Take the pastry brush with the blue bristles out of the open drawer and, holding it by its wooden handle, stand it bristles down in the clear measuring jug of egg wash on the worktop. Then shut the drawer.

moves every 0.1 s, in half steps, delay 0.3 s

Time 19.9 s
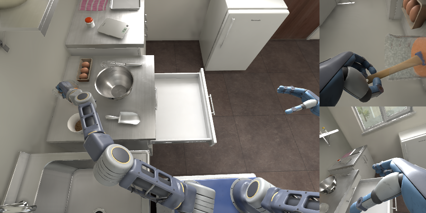C564 R614630320406533511513506599081t513490603i518589604m503590605r489590602e603592232 L378681356422563502531542415004t514475591i516452592m505463557r492465551e463640265

hold
hold
hold
hold
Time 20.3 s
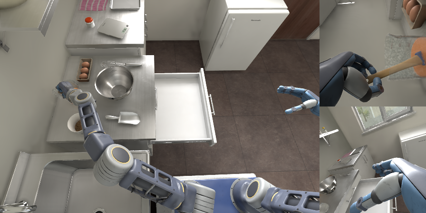C564 R614630320406533511513506599081t513490603i518589604m503590605r489590602e603592232 L378681356422563502531542415005t514475591i516453592m505463557r492465551e464640265

hold
hold
hold
R500500498t500501500i500499500m500499500r500499500
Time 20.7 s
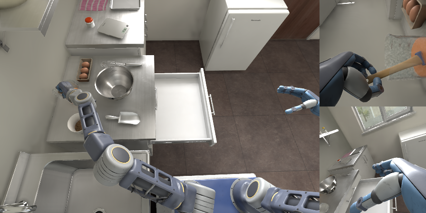C564 R614630320406533511513506599081t513490603i518589604m503590605r489590602e603592232 L378681356422563502531542415005t514475591i516453592m505463557r492465551e464640265

R501512504502498499500t500505501i500495501m500495500r500495500 Lt501499499i500501499
R503526515505496495500t500504501i500493501 Lt500501500i500499500
R503540523506492491500t500508501i500493501m500495500r500495500 Lt500503500i500498500
R501556531507488489500i500495500m500495500r500495500 Lt500505500i500496500
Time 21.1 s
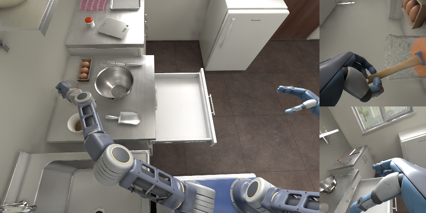C564 R615632320406534510513506599081t513491604i518587605m503588605r489588602e604592233 L378681356422563502531542415005t514475591i516452592m505463557r492465551e464640265

R499570539510484486500t500505500i500496500m500495500r500495500 L500496498t499511500i499487500m500500502r500501501
R498580543511480480500t500504500i500496500m500495500r500495500 L502492499t499510501i498484500m500501503r500501503
R495586544510478478500t500504500i500496500m500495500r500495500 L509482498t499507500m500501504r500501504
R495588546510476478500t500505500i500496500m500495500r500495500 L517468496m500500503
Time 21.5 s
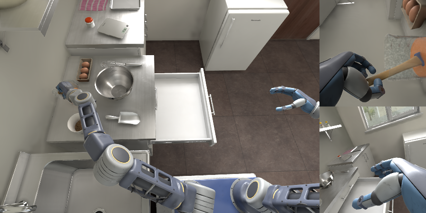C564 R615644327409541504504499600069t513499605i518579605m503581605r490581602e611592244 L378681356423563502531542415013t514480591i516447592m505463557r492465551e464640265

R495586546512474478500t500504500i500496500m500495500r500495500 L527450492t500500499m500500502
R497586545511474480500t500504500i500496500m500495500r500495500 L536438488r500500501
R497586545513474481500t500504500i500496500m500495500r500495500 L544436482m500500501e531446475
R497588545513474481500t500504500i500495500m500495500r500495500 L547440475e533446467
